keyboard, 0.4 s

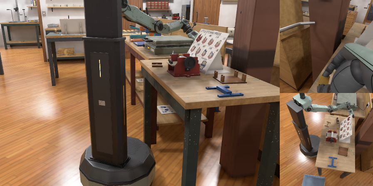R 543 316 2185, 46 87 18, 37 0 -93, 10, tips 20 35 148, 22 72 150, 9 54 76, -14 52 67. Base. Camera 1300, 0 32 95, 100 0 0

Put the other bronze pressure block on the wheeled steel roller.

> r27 w1 x10 thumb 0 3 -1 index 0 -1 0
